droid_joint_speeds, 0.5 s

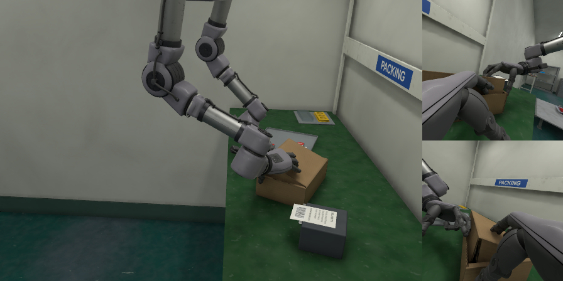R joints -17 0 84 75 -63 -80, 263 -47 894, -4 59 -81, 62 65 44, 94, tips 15 -9 124, 25 97 127, 5 102 125, -16 102 122, -39 99 105. L joints -24 3 70 105 -59 -80, 171 39 877, -5 -84 -54, -90 27 -34, 95, tips 15 8 124, 26 -102 125, 5 -101 125, -11 -40 66, -27 -38 59. Torso joints 718. Base. Camera 420 -1095 1434, -31 87 -39, 94 34 2

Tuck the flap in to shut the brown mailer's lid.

[0.02, 0.00, -0.05, 0.01, 0.01, -0.03, 0.02, 0.000, 0.000, 0.000, 0.002, 0.014, -0.005, 0.000, 0.000, 0.000, 0.000, 0.000, 0.000, 0.000, 0.000, 0.000, -0.05, 0.02, 0.03, 0.03, -0.01, -0.02, 0.00, 0.000, 0.000, 0.000, 0.000, 0.000, 0.000, 0.000, 0.000, 0.000, 0.000, 0.000, 0.000, 0.000, 0.000, 0.000, 0.000, 0.000, 0.000, 0.000]
